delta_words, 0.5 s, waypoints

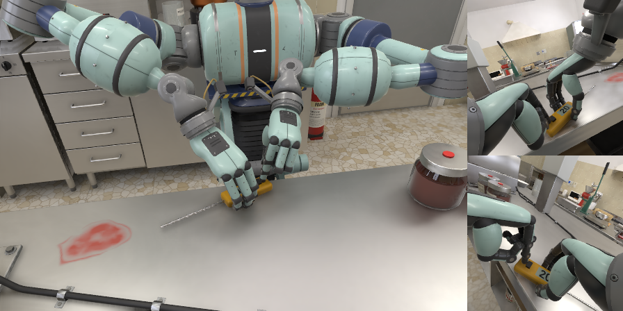R -7 417 483, 17 98 8, 56 -3 -83, 31, tips 15 23 124, 20 70 125, 4 69 124, -12 68 121. L 41 403 509, -31 89 -34, -9 33 94, 0, tips 21 -44 80, 17 -46 124, 6 -44 74, -10 -40 66. Camera 433, -3 57 82, 100 5 0

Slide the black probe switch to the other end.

R down 1 close 15t500515497i501492498m500498499r500497500 L right 6 up 7 away 4 tipaway 0t500500500i500498500m500500500r500500500
